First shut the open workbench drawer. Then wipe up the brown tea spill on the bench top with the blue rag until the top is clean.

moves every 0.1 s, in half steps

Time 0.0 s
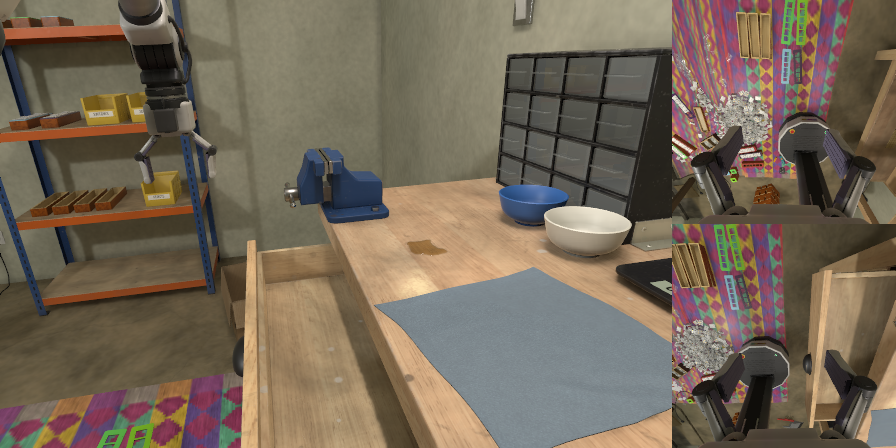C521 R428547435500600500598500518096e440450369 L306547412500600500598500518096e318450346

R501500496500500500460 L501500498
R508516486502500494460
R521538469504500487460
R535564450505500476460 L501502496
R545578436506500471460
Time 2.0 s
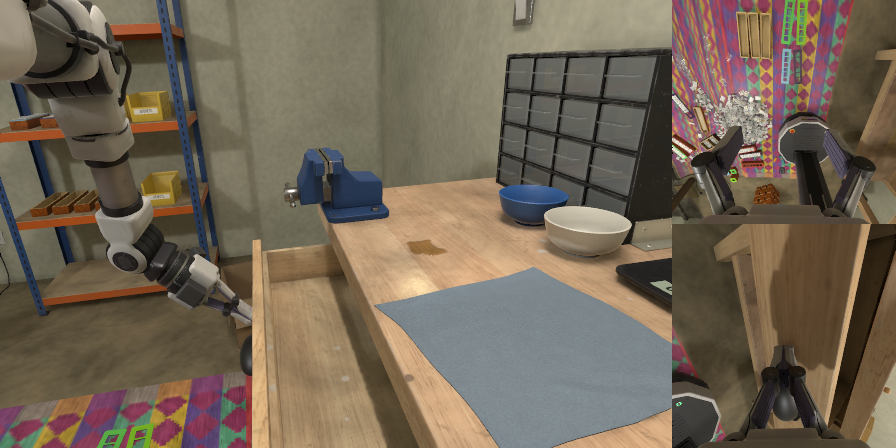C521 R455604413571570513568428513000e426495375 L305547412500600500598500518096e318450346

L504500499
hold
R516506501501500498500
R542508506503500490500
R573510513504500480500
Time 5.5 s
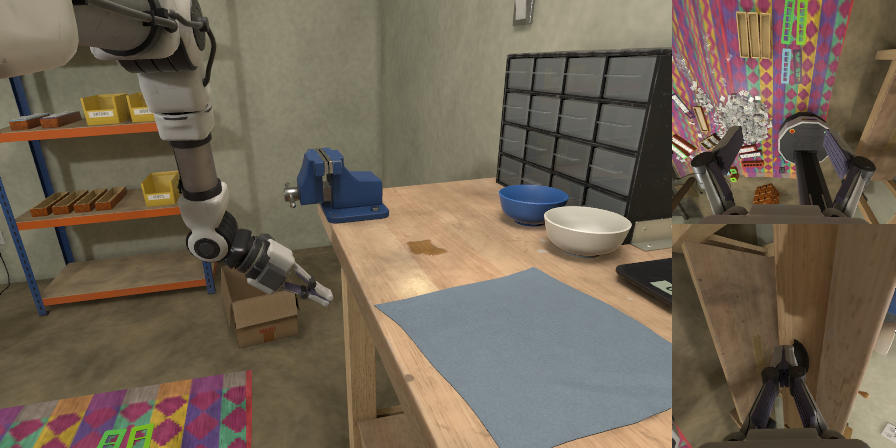C521 R489597414577563514561422512000e450489379 L306547412500600500598500518096e318450346

R488396461481506536500 L503500497
R500388463481508536500
R504388464484508535500
R514392465482508534500
R529398463481506536540
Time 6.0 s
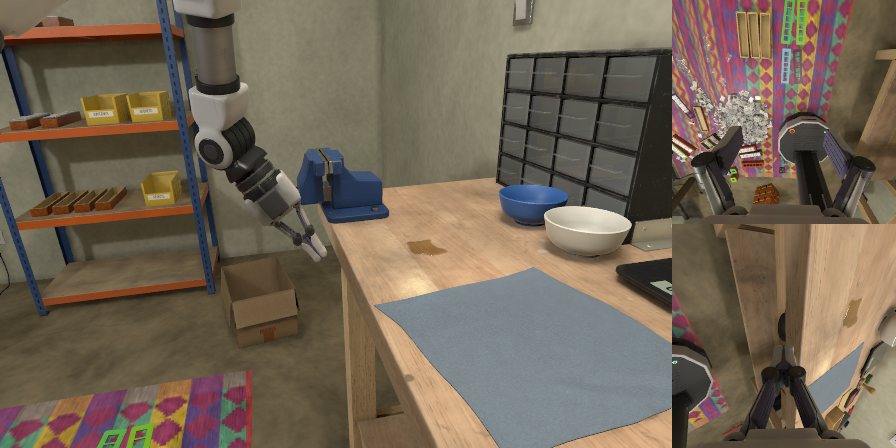C521 R489569405553585500583448519000e466455372 L306547412500600500598500518096e318450346

R553414461481506536540
R576430461481506536540 L501500496
R594454463480506532540
R606470466483506529525
R610480465484506527500
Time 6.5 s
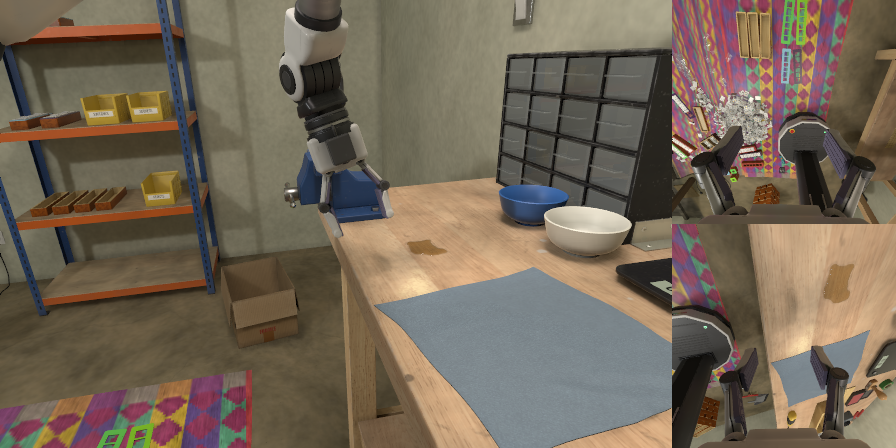C521 R506556397529595487594474521067e503445354 L306547412500600500598500518096e318450346

R611482468485504525500
R609484467485504525500
R603484467485504523500
R587486471488504519500
R567488478490502514500
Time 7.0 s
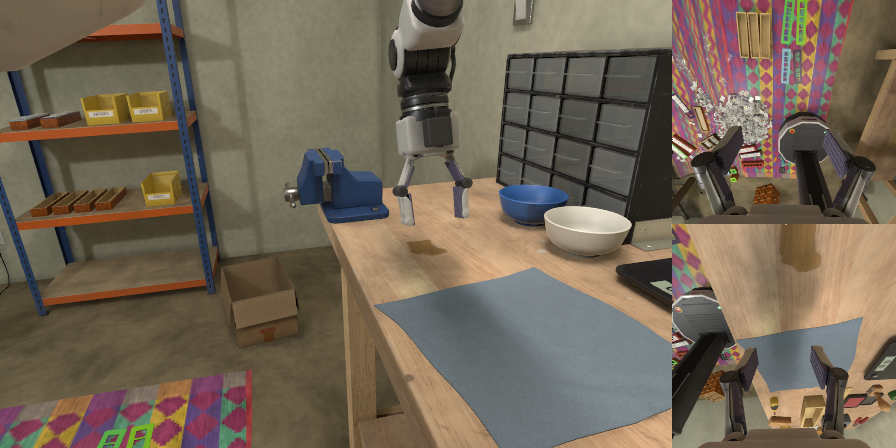C521 R533552389506597475598498519066e527456337 L306547412500600500598500518096e318450346

R537492486
R514496494
hold
hold
hold
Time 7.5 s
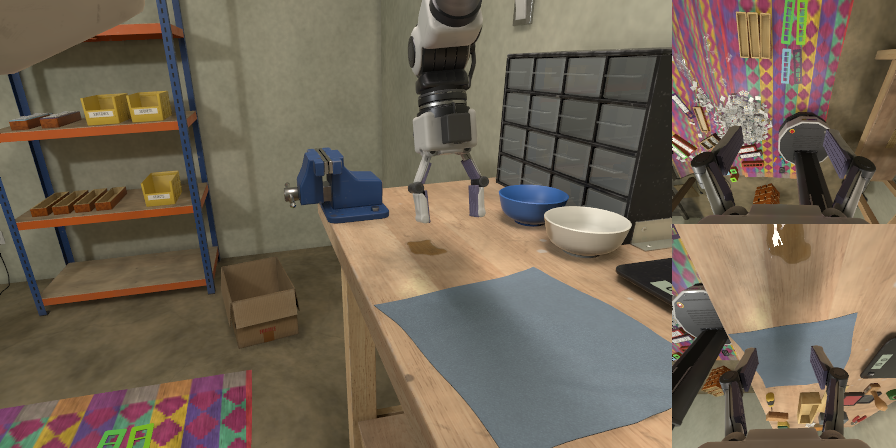C521 R537551389505596473598500519066e529458335 L306547412500600500598500518096e318450346

hold
hold
R497500495
hold
R497498495
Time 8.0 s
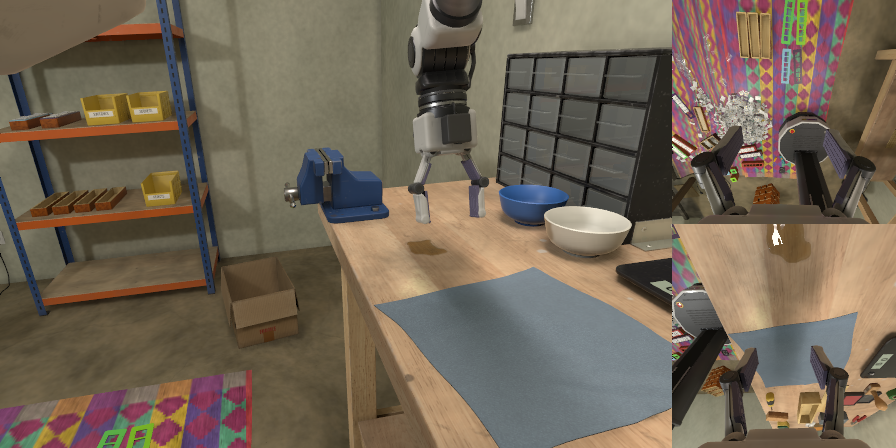C521 R537551388505596473598500519066e529458335 L306547412500600500598500518096e318450346

hold
hold
hold
R511522476496500499500
R525544455490500497500
